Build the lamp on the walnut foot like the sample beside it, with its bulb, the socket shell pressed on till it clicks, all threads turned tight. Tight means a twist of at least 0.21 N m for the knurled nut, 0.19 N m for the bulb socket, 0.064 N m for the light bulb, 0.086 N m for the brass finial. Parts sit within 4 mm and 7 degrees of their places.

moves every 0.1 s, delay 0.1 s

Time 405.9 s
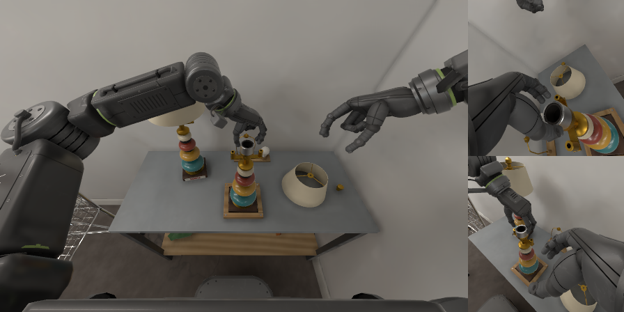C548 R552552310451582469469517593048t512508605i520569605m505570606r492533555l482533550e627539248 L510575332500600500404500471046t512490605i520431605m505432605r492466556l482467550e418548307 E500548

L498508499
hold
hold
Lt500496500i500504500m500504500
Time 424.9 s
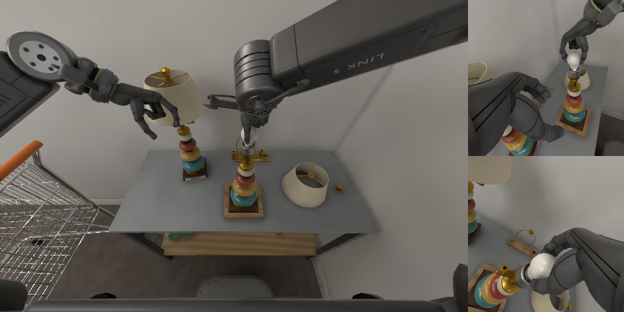C548 R510567332499600498539502592035t513515604i520562605m505563605r492533553l482533548e565491281 L459558326536588468433501426047t512491605i520431605m505431605r492466555l482468550e381550274 E500548

R501498498501575498500r500500498l501500498e423495497
R501498497501562498500t500512498r500500498l500500498e432498492
R500498497501544499500t500509499i500495499m500494499e447500491
R500498497501518500500t500503500i500498500m500498500r500500501l500500501e476500495
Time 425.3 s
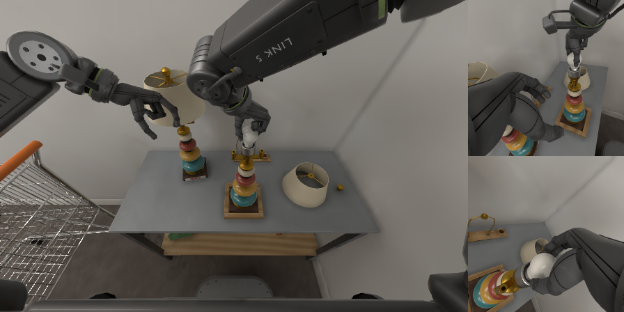C548 R511567332500600499590500544035t513515604i520562605m505563606r492533551l482533546e543489279 L459558326536588468433501426047t512491605i520431605m505431605r492466555l482468550e381550273 E500548

R500498497500494500500t500499500i499500500m500500499e505501503
R501499498500467500500t500498500i499501500m500500499
R501499498500446500500t500497500i500501500m500501500
R501499498500432501500t500497500i500501500m500501500e569503506
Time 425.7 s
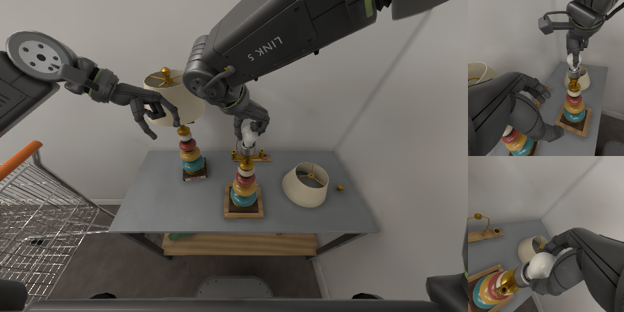C548 R511567332500600499580500561039t513513605i520564606m505565606r492533552l482533547e548489279 L459558326536588468433501426047t512491605i520431605m505431605r492466555l482468550e381550273 E500548

R500499498500425501500t500496500i500503500m500503500
R501500498500423501500t500498500
R501499499501423501500
R501499498501423501500i500502500r500500501l500500501
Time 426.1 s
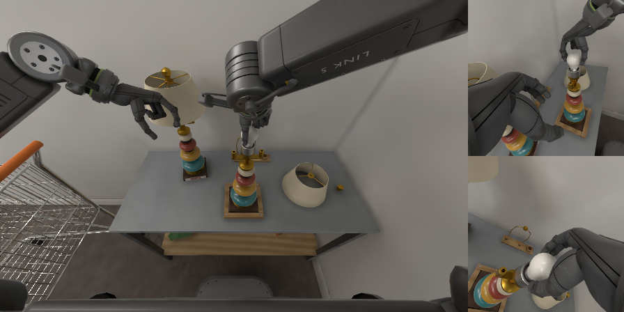C548 R510567332500600499510501599045t513510605i520567606m505568606r492533552l482533547e572493281 L459558326536588468433501426047t512491605i520431605m505431605r492466555l482468550e380550274 E500548

R501499498501426501500r500500502e569543508
R501499499501438501500l500500502
R502499500501454501500t499501500
R501499500501473501500r499500501
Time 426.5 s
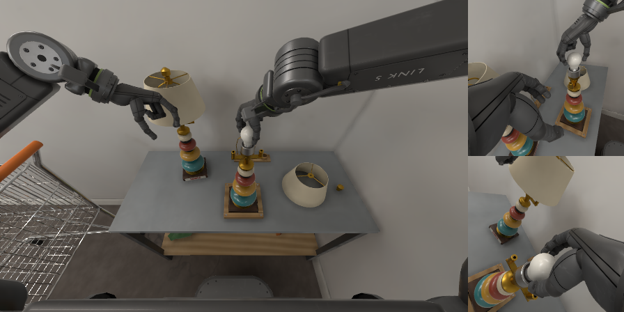C548 R510567332501600499443501582046t513510605i520568606m505568606r492533554l482533549e590505283 L459558326536588468433501426047t512491605i520431605m505431605r492466555l482468550e380550274 E500548

Rl500500501
hold
hold
hold
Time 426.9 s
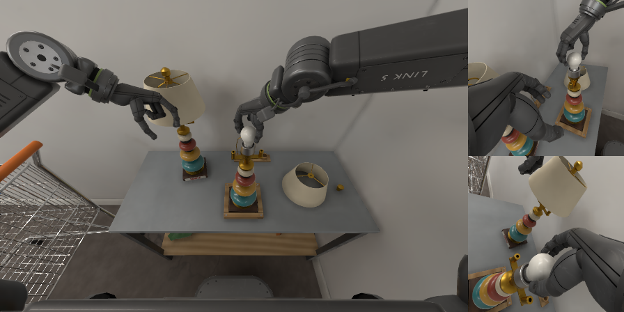C548 R510567332500600500434500575045t512510605i520568606m505568606r491533555l482533550e593508284 L459558326536588468433501426047t512491605i520431605m505431605r492466555l482468550e380550274 E500548

hold
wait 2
R501500499500508500500t500505500i500495500m500494500
R501500499500518500500e487484495
R501500499500537500500t500501500i500495500m500494500
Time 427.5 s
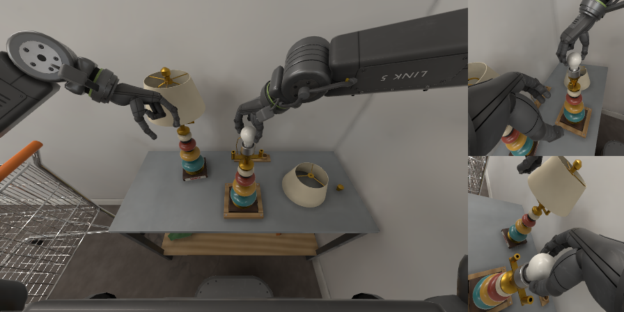C548 R510567332500600499439501579039t512512605i520565606m505564606r491533555l482533550e592506283 L459558326536588468433501426047t512491605i520431605m505431605r492466555l482468550e380550274 E500548

R500500498500555500500t500499500i500493500m500494500
R500499499500568500500m500499500e437460492
R500499499501575500500t501504499i500498499m500497498
R501498499502577499500t501509499i499497499m500495498r500501499l500500498
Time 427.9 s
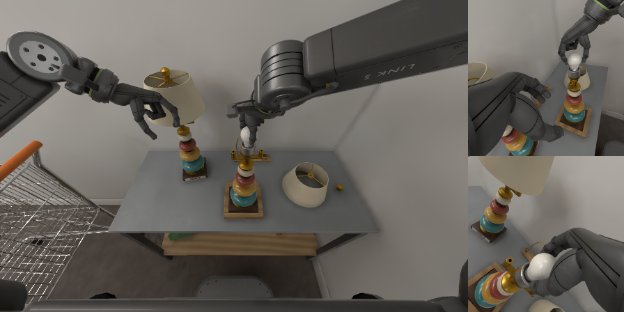C548 R510567332499600498498502600037t512512604i520561606m505563606r491533555l482533550e576494281 L459558326536588468433501426047t512491605i520431605m505431605r492466555l482468550e381550273 E500548

R502499498502577499500t501513498i499495498m500492497r500500497l501500498e422483501
R501499498501577498500i499494499e420490500
R501498498501575499500i499493499m499491498r500500498l501501498e423495497
R500498497501562499500r500500498e433498493
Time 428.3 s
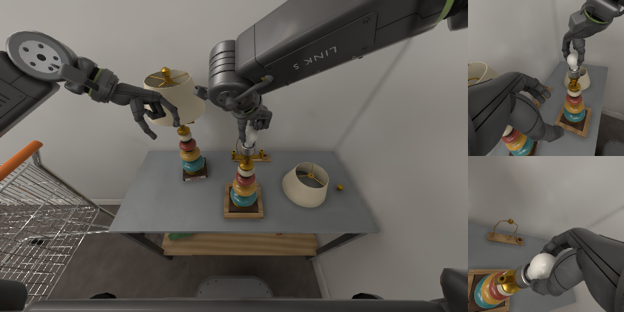C548 R511568332499600499579501561035t513514604i520561606m505562606r491534552l482533547e553490281 L459558326536588468433501426047t512491605i520431605m505431605r492466555l482468550e381550273 E500548

R500498497501544499500t500508499i500495499m500494498l500500499e448500491
R500498497500518500500t500503500i500498500m501498499r500499500l500499500e476501496
R501498497500495500500t500499500i500500499m501500500r500500501l500500501e504500501
R501498497500467500500t500498500i499501500m500500499l500500501e531498503
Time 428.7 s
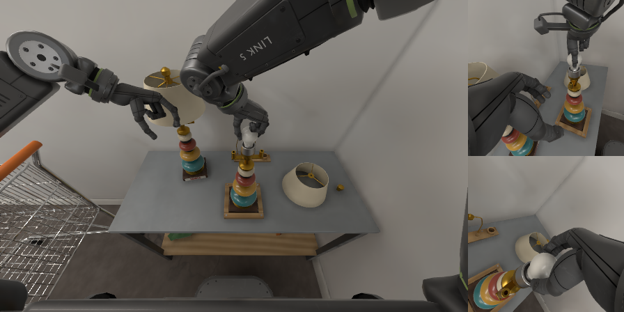C548 R511567332500600500590500543038t513514604i520563606m506564606r492533552l482533547e542489279 L459558326536588468433501426047t512491605i520431605m505431605r492466555l482468550e381550273 E500548

R501498498500446500500t500497500i499501500m500501500
R501498498500431500500t500497500i500501500m500502499e568503505
R501499498500425501500t500496500i500503500m500503500
R501500498500424501500t500498500
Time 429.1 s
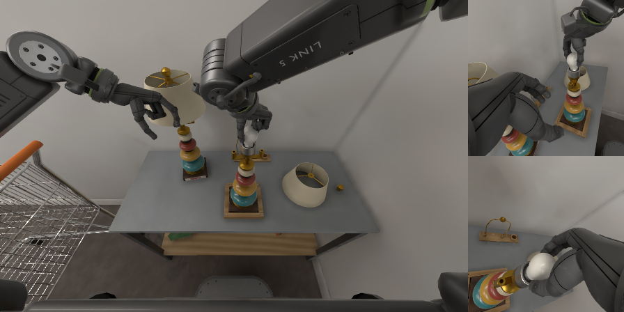C548 R511567332500600499550501587043t513510604i520565606m506566605r492533552l482533548e560489280 L459558326536588468433501426047t512491605i520431605m505431605r492466555l482468550e381550274 E500548

R501499499500423501500t499500500m500502500
R501499498500423501500t500501500i500502500r500500502l500500501
R501499498501425501500
R502499499501438501500l500500501
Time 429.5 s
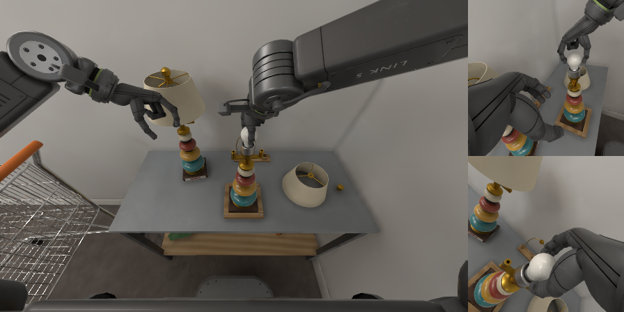C548 R510567331501600498470502595045t512510604i520568606m506568605r492533554l482533548e584499282 L459558326536588468433501426047t512491605i520431605m505431605r492466555l482468550e380550274 E500548

R502499500502456502500t500504501i500497500m499497500r500500502l501500502e535532507
R502499500501481501500t500506501i500495500m499495500
R501499499500505501500t500505500i500495500m500495500
R500500499500532500500t500500499i500494500m500495500
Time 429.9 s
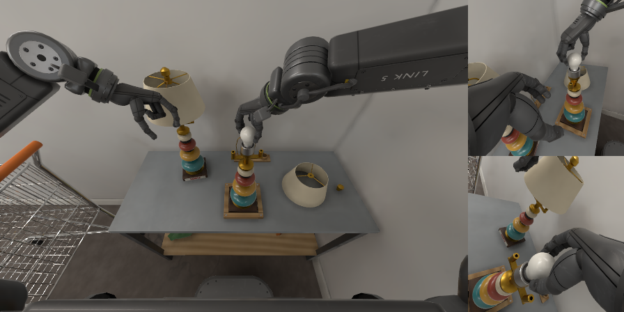C548 R510567332500600500440500580038t513513605i520564606m505564606r492533556l482533550e592506283 L459558326536588468433501426047t512491605i520431605m505431605r492466555l482468550e380550273 E500548

R500500499500554500500t500501499i500498499m500499499e455464493
R500500499500568500500t501507499i499497499m500498499r500501499l500500499
R501499499501575500500t501512499i499496499m500496499r500500498l500500498e427463494
R501498499502577499500t502514498i499494499m500494499r500500497
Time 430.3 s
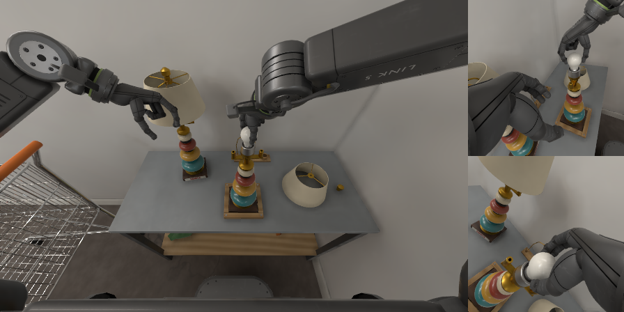C548 R511567332500600498498502600037t512514604i520563605m505564605r492534555l482533549e577495281 L459558326536588468433501426047t512491605i520431605m505431605r492466555l482468550e380550274 E500548

R501498499502578499500l501500498
R501498499501578498500i500493499m500494498r500500498l501500498e420490500
R501498499501575499500r500500498e422495497
R500498499501562499500r500500498l500500498e431497492
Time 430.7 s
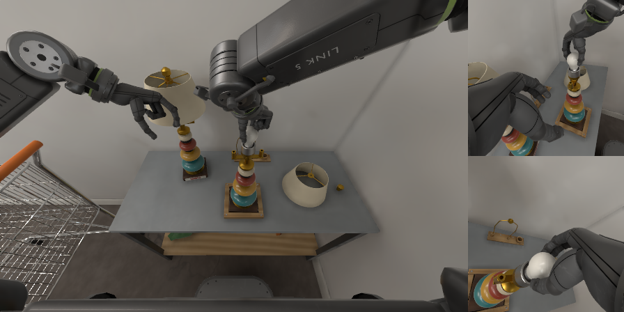C548 R511568332500600499573501569036t513514604i520562605m505563605r492533552l483533547e553490281 L459558326536588468433501426047t512491605i520431605m505431605r492466555l482468550e381550274 E500548

R500498499501545499500t501510498i499495499m500496499e446499490
R500498499501520500500t500503500i500499500m500499500r500500501l501500500e474500495
R501498499500496500500t501499500i500501500m500501500l500500501e502500501
R501498499500468500500t501498500i500501500e530498503
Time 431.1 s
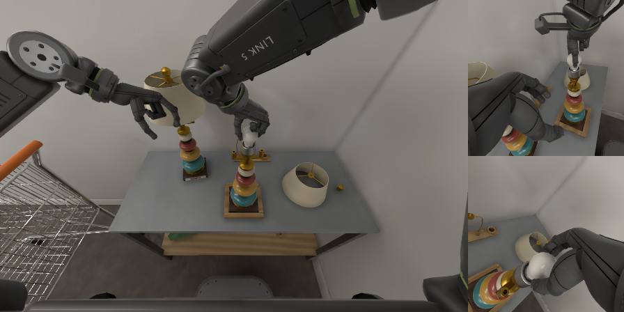C548 R511567332500600500591500541038t512514604i521564605m505565605r492533552l483533546e542489279 L459558326536588468433501426047t512491605i520431605m505431605r492466555l482468550e381550274 E500548

R501499499500447500500t501498500i500501500m500501500
R501499498500432500500t500498500i500502500m500502500e567503504
R501499497500426501500t500497500i500503500m500503500e579512507
R501499497500424501500
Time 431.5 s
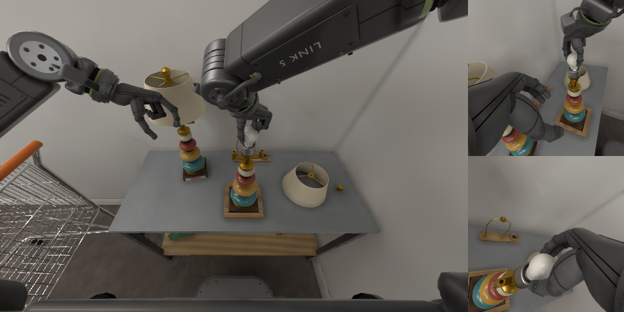C548 R511567332500600499550501587043t513511604i521566605m505567605r492533552l482533547e560489280 L459558326536588468433501426047t512491605i520431605m505431605r492466555l482468550e381550274 E500548

R501499498501423501500t500499500i500502500r500500501l500500501
R501499499501423501500r500500502e577536506
R501500499501425501500l500500501
R501499499501438501500l500500501
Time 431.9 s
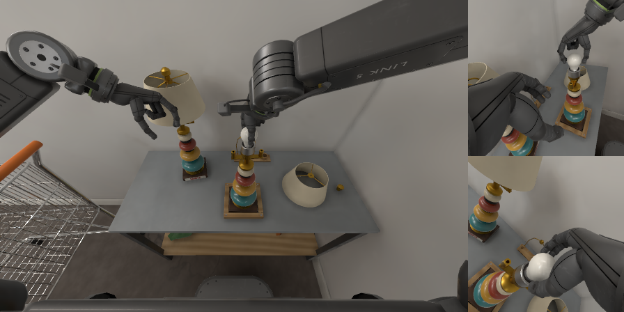C548 R510567332501600499470502595046t513510604i521568605m505568605r492533554l482533548e584499282 L459558326536588468433501426047t512491605i520431605m505431605r492466555l482468550e380550274 E500548

R502499500501456502500t500503500i499497500m500497500r500501502l500500502
R502499500501481502500t500505500i499495500m500495500
R501500499500505501500t500505500i500495500m500495500e497495498
R500500498500532500500t499500500i500495500m500495500
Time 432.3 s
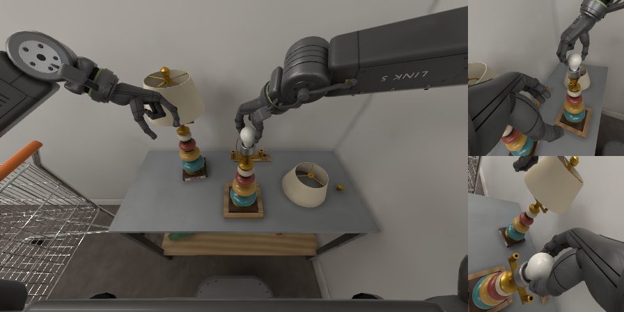C548 R510567332500600500442500582039t513512605i520564605m505564605r492534556l482533550e592506283 L459558326536588468433501426047t512491605i520431605m505431605r492466555l482468550e380550273 E500548

R500500498500554499500t500501500i500499500m500499500
R500500499500568500500t501506499i499498499m500498499r500500499e438460494
R501499499501575500500t501510499i499495499m500495498r500500497l501500498
R501499500502577500500t501512498i499494499m500493498e422473498
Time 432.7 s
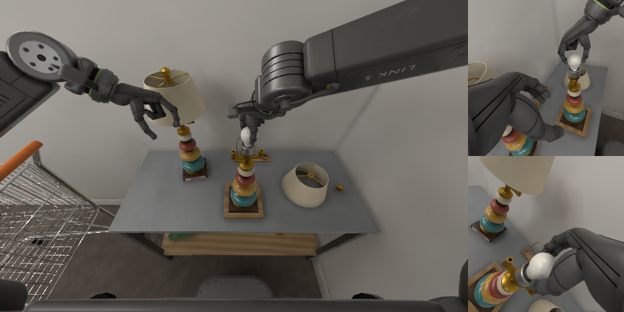C548 R511568332500600498498502600037t513514604i520563605m505564605r492534554l482533549e577495281 L459558326536588468433501426047t512491605i520431605m505431605r492466555l482468550e381550274 E500548

R501499499501578499500r500500498
R501498499501578498500t500512498i500493499r500500498l500500498e420489500
R501498498501575498500i500494499r500500498e422495497
R501498498501563499500r500500498l500500498e431497492
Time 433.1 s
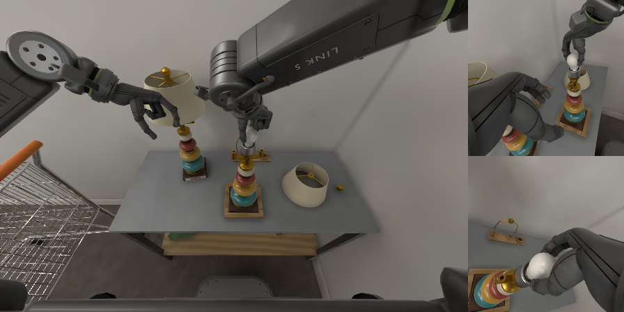C548 R511568332499600499572501569036t512514604i520562605m505563605r492534552l482533547e553490281 L459558326536588468433501426047t512491605i520431605m505431605r492466555l482468550e381550274 E500548

R500498498501545499500t501509499i499496499m500495499e447499490
R501498498501519500500t501503500i500499500m500498500r500500501l501500500e475500495
R501498498500495500500t500499500i500501500m500500499l500500501e503500501
R501499498500468500500t500498500m500501500e530498503
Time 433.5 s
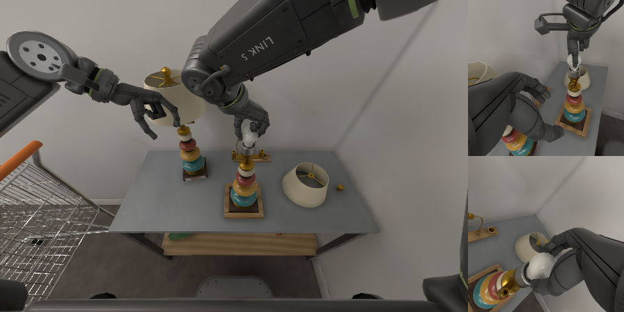C548 R511568332500600500591500541038t512513604i521564605m505564606r492534552l483533546e542489279 L459558326536588468433501426047t512491605i520431605m505431605r492466555l482468550e381550274 E500548

R501499499500447500500t500498500i500501500m500501500
R501499498500432500500t500498500i500502500m500502500e567503505
R501499498500426501500t500497500i500503500m500503500
R501499498500423501500
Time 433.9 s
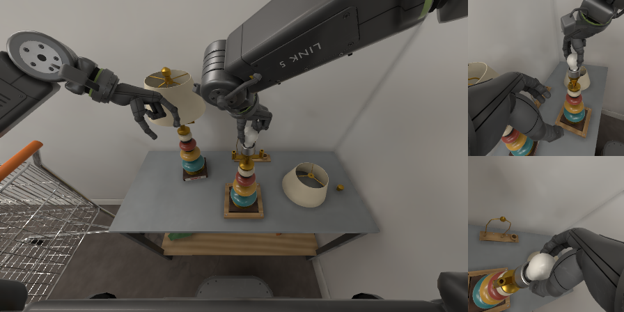C548 R511568332500600499550501587043t512511604i521566605m505567605r492534552l482533547e560490280 L459558326536588468433501426047t512491605i520431605m505431605r492466555l482468550e381550274 E500548

R501499499501423501500t500499500i500502500r500500501l500500501
R501499498501423501500r500500502
R501499498501426501500i499501500l500500501
R501499499501438501500r500500502l500500501
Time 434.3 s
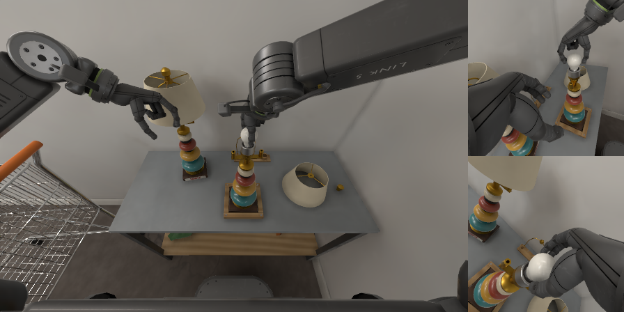C548 R510568331501600498470502595046t512510604i520567605m505568605r492534554l482533548e584499282 L459558326536588468433501426047t512491605i520431605m505431605r492466555l482468550e380550274 E500548

R502499500501454502500l500500502
R501500500501473502500
R501500499
hold
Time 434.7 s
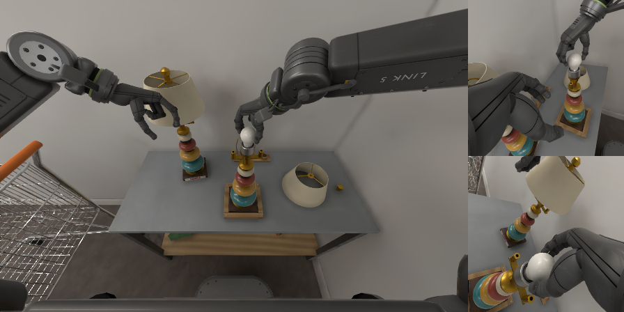C548 R510567332500600500435500576046t512510604i520568605m505568605r492534555l482533550e593508284 L459558326536588468433501426047t512491605i520431605m505431605r492466555l482468550e380550273 E500548

hold
hold
R501499499500500500500
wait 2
R500500499500508500500t501503500i500497500m500497500e492491498
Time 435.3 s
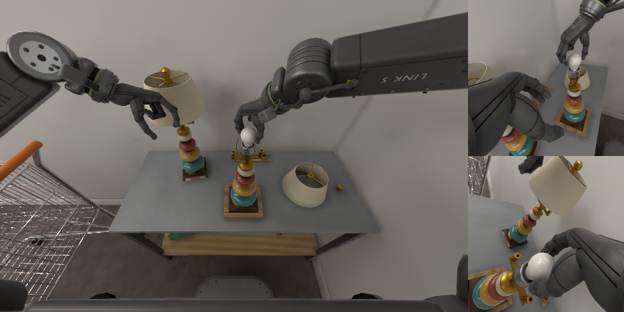C548 R511567332500600500434500575046t512510604i520568605m505568605r492534555l482533550e594508284 L459558326536588468433501426047t512491605i520431605m505431605r492466555l482468550e380550274 E500548

R500500499500518500500t501506500i500495500m500495500
R500500499500538499500m500495500
R500499499500555499500t500501500i500495500m500495500e453462492
R500499499500568499500t500501500i500499500m500499500
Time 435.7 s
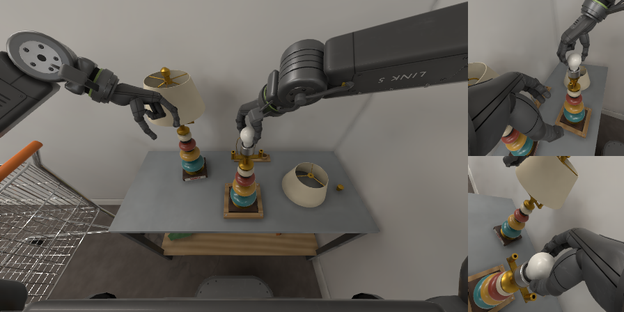C548 R510568332500600499460501592038t512513604i520564605m505564606r492534555l482533550e587501282 L459558326536588468433500426047t512491605i520431605m505431605r492466555l482468550e380550274 E500548

R500499499501574500500t501506500i500498500m500497499e428464495
R501499499502577499500t501511498i500496499m500495498r499500498l501500498
R501499499502575499500t502513498i500495499m500494498
R501499498502562499500r500500498e438492503
